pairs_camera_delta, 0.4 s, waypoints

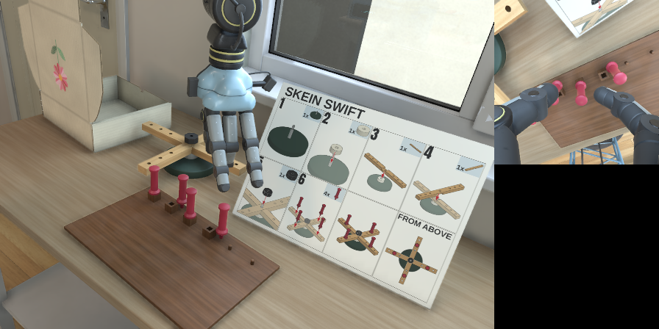R -57 -23 819, -12 85 51, 37 51 -78, 42, tips 0 -34 176, 30 122 159, 0 31 178, -30 122 160. Camera 560, 11 -86 -50

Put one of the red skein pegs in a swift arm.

position x=+18 y=+63 z=-38 rotation rx=+0.3 ry=-5.2 rz=-3.4 grip=-1 thumb thumb_x=+0 thumb_y=+0 thumb_z=+0 index index_x=+0 index_y=+2 index_z=-2 middle middle_x=+0 middle_y=+0 middle_z=+0 ring ring_x=+0 ring_y=+4 ring_z=-4
